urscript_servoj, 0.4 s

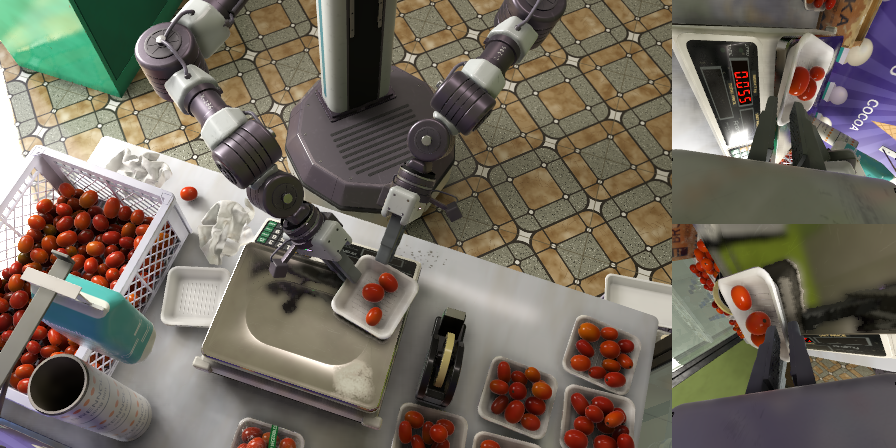R joints 84 62 -81 82 -54 5 -14, 653 -369 127, 54 35 -77, -63 -43 -64, 13. L joints 82 -16 -85 51 -38 -19 -2, 648 -312 136, 50 -61 -62, 34 -52 78, 18. Torso joints 607. Camera 994 -534 1156, -40 16 -90, 41 91 -2
servoj([1.4650, 1.0833, -1.4095, 1.4313, -0.9487, 0.0933, -0.2364]) # right
rq_move(223) # right
servoj([1.4357, -0.2832, -1.4786, 0.8914, -0.6607, -0.3395, -0.0408]) # left
rq_move(211) # left
set_torso([0.607])

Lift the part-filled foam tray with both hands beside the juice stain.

servoj([1.5086, 1.0268, -1.4380, 1.4130, -1.0430, 0.0030, -0.1929]) # right
servoj([1.4269, -0.3402, -1.4962, 0.7780, -0.6344, -0.3027, -0.0739]) # left
rq_move(224) # left
